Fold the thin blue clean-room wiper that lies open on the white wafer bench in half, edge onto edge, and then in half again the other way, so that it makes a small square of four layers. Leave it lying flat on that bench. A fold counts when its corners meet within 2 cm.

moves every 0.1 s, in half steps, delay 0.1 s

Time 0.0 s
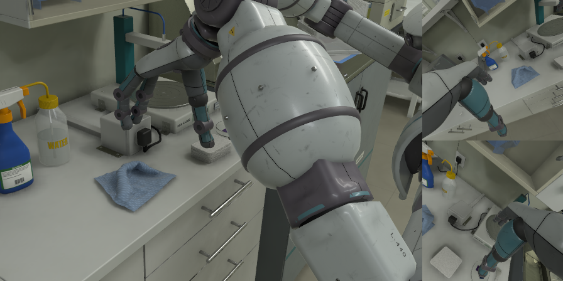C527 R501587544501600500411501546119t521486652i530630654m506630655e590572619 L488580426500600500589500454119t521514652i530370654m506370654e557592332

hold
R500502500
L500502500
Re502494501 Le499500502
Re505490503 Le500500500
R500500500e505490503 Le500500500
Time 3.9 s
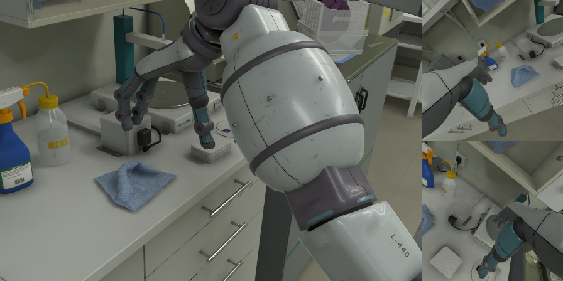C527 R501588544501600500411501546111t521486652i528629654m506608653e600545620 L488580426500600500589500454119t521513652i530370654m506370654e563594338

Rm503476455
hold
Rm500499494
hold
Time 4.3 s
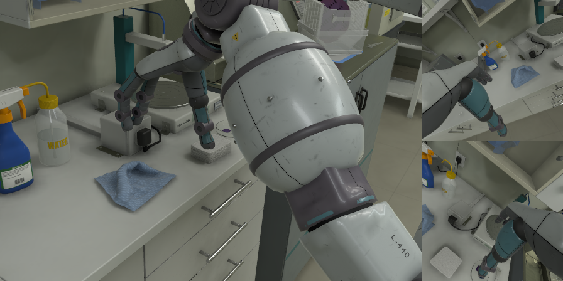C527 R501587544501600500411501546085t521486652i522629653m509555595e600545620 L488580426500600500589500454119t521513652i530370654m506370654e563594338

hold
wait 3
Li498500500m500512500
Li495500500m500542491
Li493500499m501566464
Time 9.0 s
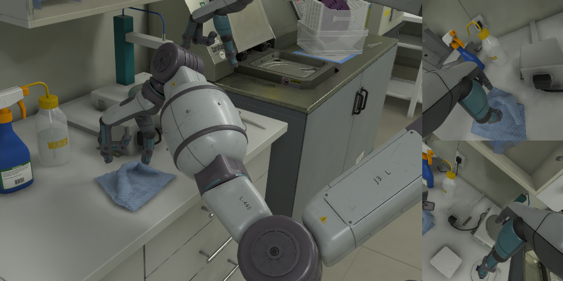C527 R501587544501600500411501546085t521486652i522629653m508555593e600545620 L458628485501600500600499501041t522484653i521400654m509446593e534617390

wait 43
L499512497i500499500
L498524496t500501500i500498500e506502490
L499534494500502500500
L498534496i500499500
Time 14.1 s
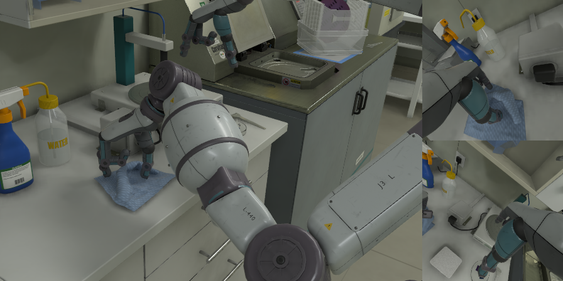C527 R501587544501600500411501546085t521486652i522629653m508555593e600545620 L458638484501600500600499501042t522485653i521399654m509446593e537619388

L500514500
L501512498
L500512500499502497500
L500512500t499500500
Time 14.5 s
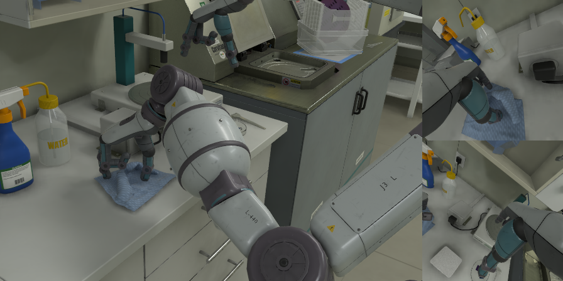C527 R501587544500600500411500546085t521486652i522629653m508555593e600545620 L457639484499600500600501501042t522485653i521398654m509446593e538620387

hold
hold
hold
hold
Li501501501
Lt500501500
hold
hold
hold
hold
hold
hold
hold
Lt500499500
hold
hold
hold
Lt500501500
hold
hold
hold
Li501500500
hold
hold
hold
hold
hold
Lt500499500
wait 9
Li500500499
Li500500499
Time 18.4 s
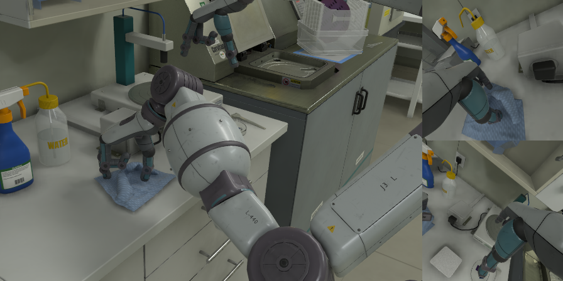C527 R501587544500600500411500546085t521486652i522629653m508555593e600545620 L457639484499600500600501500042t521485653i521399655m509446593e538620387

Li500500501
Lt500501500i500501501
hold
hold
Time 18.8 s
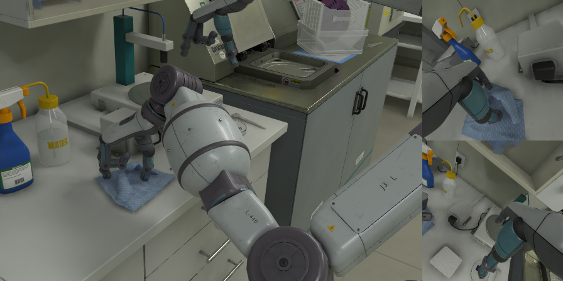C527 R501587544500600500411500546085t521486652i522629653m508555593e600545620 L458639484500600500600500500043t521485653i521399655m509446593e538620387

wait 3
Lt500499500
Lt500503500i501497500
L499508497499498497500t500504500i501496500
L499506494499496497500t500503500
L497506493499494497500t500506500i501493500
L497506493499494497500t500502500i500495500
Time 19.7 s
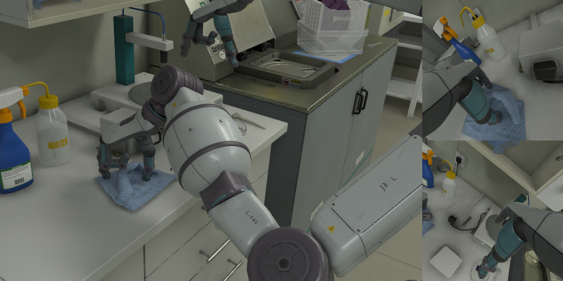C527 R501587544500600500411501546085t521486652i522629653m508555593e600545620 L457639484499600500600501502047t521489653i522397654m509446593e538620387

L499506494499494497500t500504500i500492500
L500506493499494497500t500501500i499495500
L498506492499494497500t500504500i499492500
L498506492499494497500t500502500i499496500
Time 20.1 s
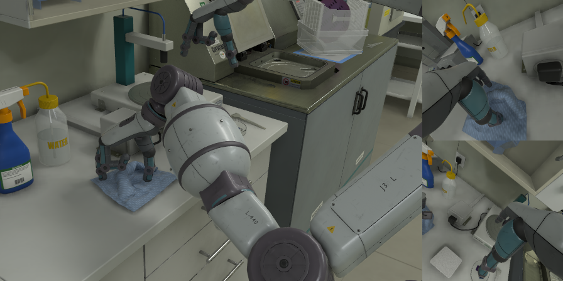C527 R501587544500600500411501546085t521486652i522629653m508555593e600545620 L457639483500600500600500506054t521492653i522390654m509446593e538621387

L497506493499494497500t500504500i499494500
L499506494499494497500
L500506493499492497500t500506500i499494500
L500506493499492497500t500504500i499497500
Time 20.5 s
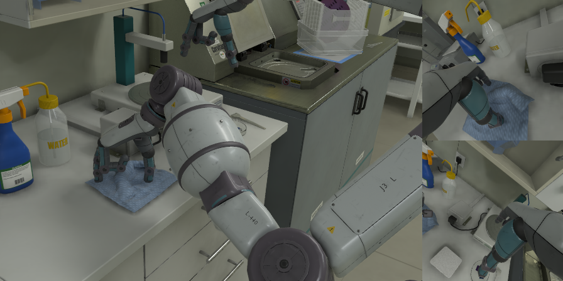C527 R501587544500600500411501546085t521486652i522629653m508555593e600545620 L457639481500600501600500510061t521496653i521383655m509446593e538621388

L500506493499494497500t500506500i500495500
L500506493498494499500
L500506493498494499500t500506500i500495499
L500506493499494497500
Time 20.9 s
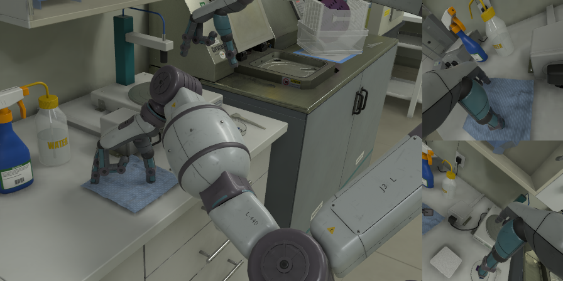C527 R501587544501600500411501546085t521486652i522629653m508555593e600545620 L457639480500600500599500514071t521503653i521377654m509446593e538621388

L500506493499494497500t500507500i500496499
L501506491500494500500
L501506491500494500500t500507499i501496499
L501506491498494499500
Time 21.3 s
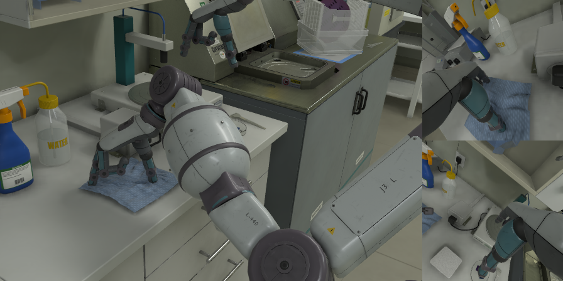C527 R501587544501600500411501546085t521486652i522629653m508555593e600545620 L457640478500600500598500518080t521509653i521372653m509446593e539622388

hold
Lt500502499i500499499
Li500500499
L500504500501500498500t500501500
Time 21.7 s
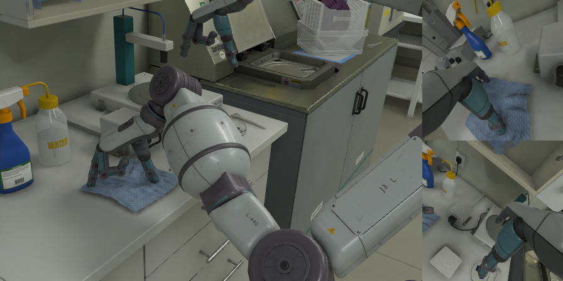C527 R501587544501600500411501546085t521486652i522629653m508555593e600545620 L457640478500600500598500520085t521513652i522371653m509446593e539622388

Lt500499500i500502500
Li500504501
Li500507503
Lt500498501i500510504
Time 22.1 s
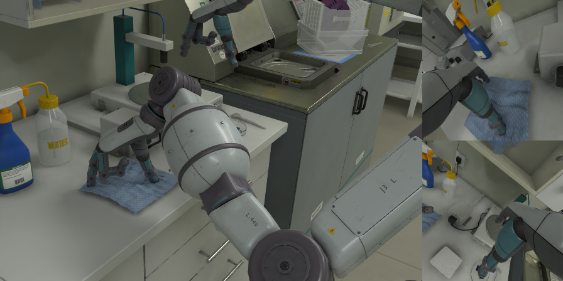C527 R501587544501600500411501546085t521486652i522629653m508555593e600545620 L457640478500600500598499520084t521513652i522372652m509446593e539622388

Li500512503
L503506499i501512503
Li501509502
Li501507501
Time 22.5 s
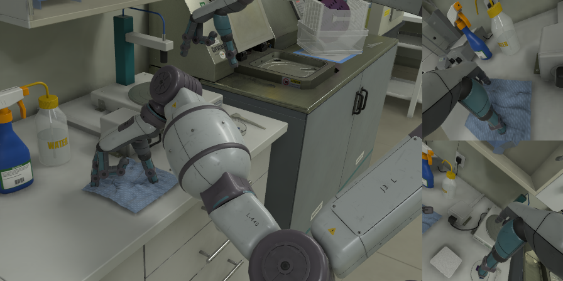C527 R501587544500600500411501546085t521486652i522629653m508555593e600545620 L457639478500600500598500520077t522511653i522380655m509446593e539622388

hold
hold
hold
hold
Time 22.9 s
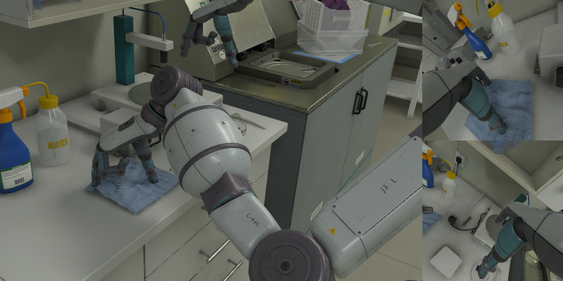C527 R501587544501600500411501546085t521486652i522629653m508555593e600545620 L457639478499600500598501520076t522511653i522383655m509446593e539622388

Li501505501
Li501506501
hold
Li501507502
hold
Li501507501
hold
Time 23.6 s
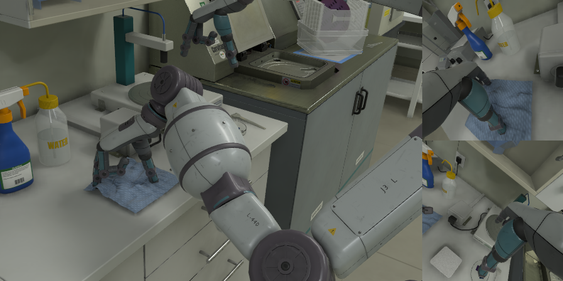C527 R501587544500600500411501546085t521486652i522629653m508555593e600545620 L457639478499600500598501520075t522511653i522385656m509446593e539622388

Li501505501
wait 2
Li500503500
Li500502500
Li500501500
hold
L500510500i501501500
hold
Li501501500
hold
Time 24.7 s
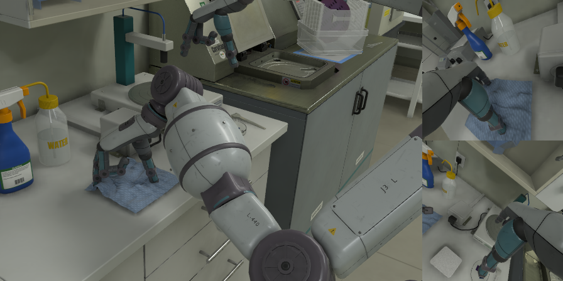C527 R501587544500600500411500546085t521486652i522629653m508555593e600545620 L457639478499600500598501520075t521511653i522385656m509446593e539622388

hold
hold
hold
Li501502501
hold
hold
hold
Li501501500
hold
Li501500500
hold
hold
hold
Li501500500
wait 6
L498506499502500489500
L496500500502500482500e487490511
L490500501503500483500
L486504503502502489500i500502500
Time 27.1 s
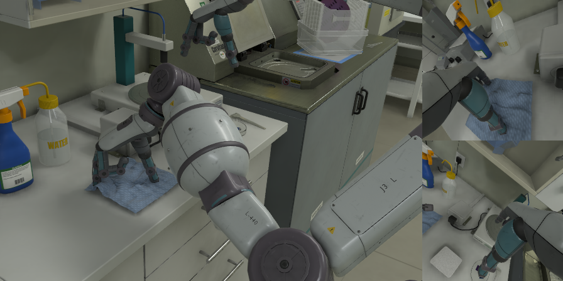C527 R501587544500600500411500546085t521486652i522629653m508555593e600545620 L457638478503600501598496521076t521511653i522384656m509446593e538621389

L486506503i500504501
L487508506500500496500
L487508506i501503501
L487508506i501499500
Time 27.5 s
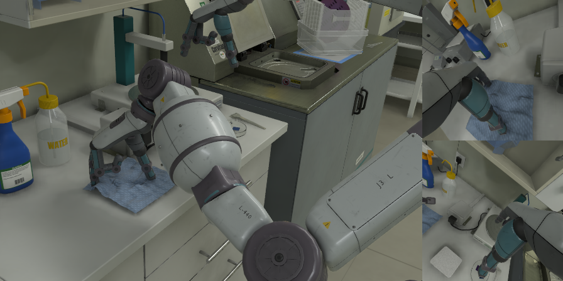C527 R501587544500600500411500546085t521486652i522629653m508555593e600545620 L455638478507600502598493520074t521511653i521388656m509446593e536620391

L491508504i501497500
L493504503i501496500
L497494501i501496499
L500484500500500500500t500497501i500498500
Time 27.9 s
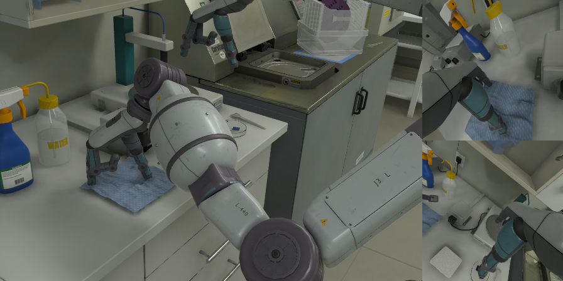C527 R501587544501600500411501546085t521486652i522629653m508555593e600545620 L453638479507600502598493521075t521511653i522386657m509446593e535620392

L506482499499496502500t500493501i499499499
L511488497499490502500t500490500i499503498
L517492496499484502500t500490499i500505498
L518494494499480502500t500491500i500502498
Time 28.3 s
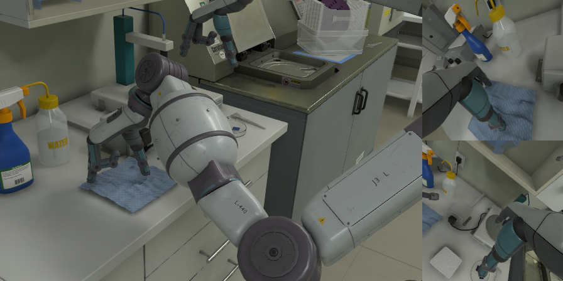C527 R501587544501600500411501546085t521486652i522629653m508555593e600545620 L454635479506600501597494524067t522504654i521386657m509446593e535619393

L519494495498478503500t500491500i500503499
L520494494498478503500t500490500i500507500
L522494495496478502500t500499500i499500500
L520494494497476501500t500497500i500504500m500500499e495500511
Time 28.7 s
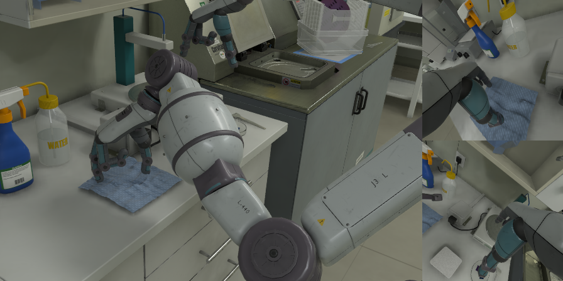C527 R501587544501600500411501546085t521486652i522629653m508555593e600545620 L457633478504600502593496538053t522492653i522392655m509446593e535621395

L521492496499478502500t499500500i500501500m499500500e487480499
L520490498498478503500t500496500i500504500e464430466
L520492498496478502500t500501500i500499500m500500501e449394453
L517492492497478501500t500497500i500503500m501500499e450386455
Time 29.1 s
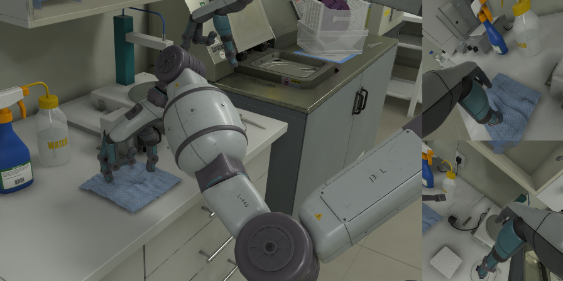C527 R501587544501600500411501546085t521486652i522629653m508555593e600545620 L462632477501600501585498552049t521490653i521394655m508446593e532616393

L516494493500482500500t500499500i500501500m501500500e463406468
L513494494500486500500t500500499i500500499e473428479
L507498497501492498500t500496500i500504500m500500499e486458489
Lt500499500i500501500m499500500
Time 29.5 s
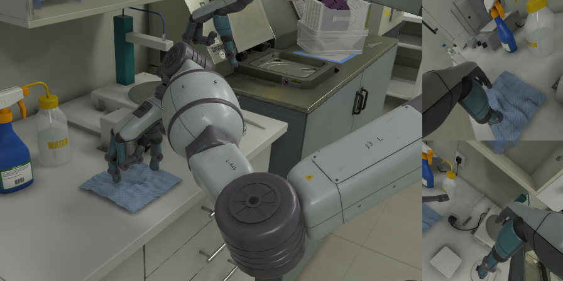C527 R501587544501600500411501546085t521486652i522629653m508555593e600545620 L465631476499600500577501563047t521488653i521396655m509446593e524597386

L500500500t500497500i500503500
Lt500499500i499500500m500500501
Lt500499500i499500500
Lt500501500i500499500
Li501500500
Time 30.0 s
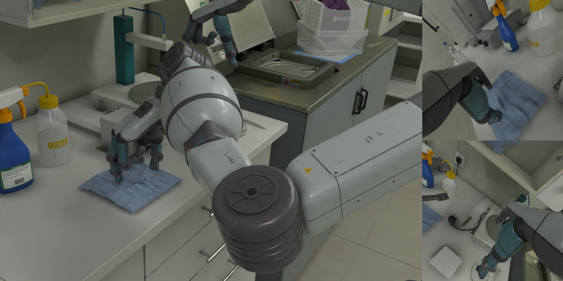C527 R501587544501600500411501546085t521486652i522629653m508555593e600545620 L465631475501600500577499564044t521486653i521398655m509446593e523595386

hold
hold
hold
hold
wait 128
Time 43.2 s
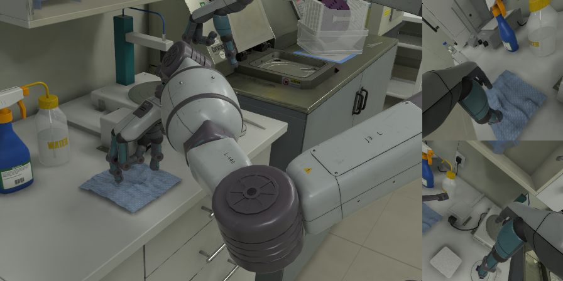C527 R501587544501600500411501546085t521486652i522629653m508555593e600545620 L465631475501600500577499564044t521487653i522398655m509446593e523595386

R507504493501500503500t500502500i500491502 L500504500500510500500t500498500i500502500
R517510484t500505501i500488502 L499510502500520500500
R525514478501500506500t500508501i500487501 L499516502500528500500t500494500i500506500m500500498
R529514476500500507500t500509501i500489500 L499518502500532500500t500498500i500502500m500499500
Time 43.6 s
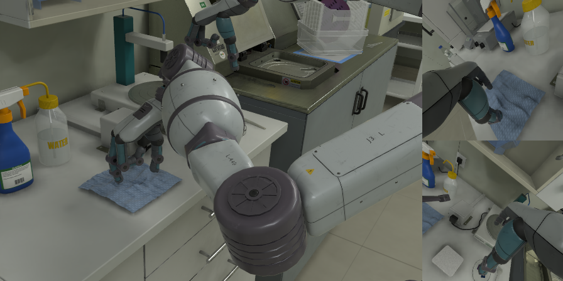C527 R503589542499600500411499546076t522490653i522619654m508555593e600545620 L465632476501600500582499557042t522485653i522400655m509446593e524594384

R531516477500500507500t500510500i500490500 L497518501500530500500t500497500i500503500m500500499
R532518475500500507500t500510500i500490500 L499520502502526501500t500501500i500499500m500500501
R530520474500502507500t500510500i500489500 L499520502502516501500
R530520474500502507500t500511500i500489500 L500520500502508501500
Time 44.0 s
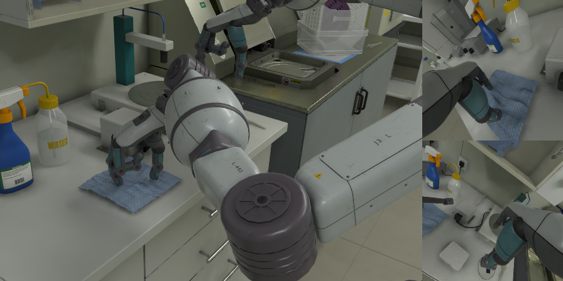C527 R509592537493600501411494546056t522503653i522605654m508555593e601548621 L465636476501600500592500539038t522483653i522402655m509446592e526594379

R530518474501500506500t500511500i500489500 L500518500
R529516476501500506500t500511500i500495500 L501516498t500501500i500498500
R530516474500500507500t500511500i500496500 L509510494500500500500t500503500i500496500
R532518475500500507500t500510500i500496500 L518504490e505492484
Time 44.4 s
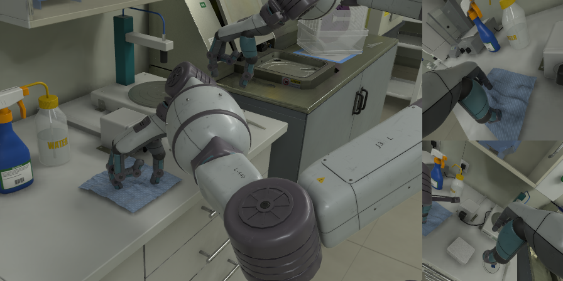C527 R515595532488599501412489546037t522516653i522594654m508555593e601550620 L465639476500600500593500537040t522484653i522401654m509446593e528594377

R530520474500500507500t499500500i500497500m500500499 L528504484
R530518474499500506500t500503499i501492499m500500496 L533504480i500499500
R530518474501502506500t500501500i500499500m500499500 L537504478
R530516474501502506500t500504500m500500501 L540504477499498497500i499500500
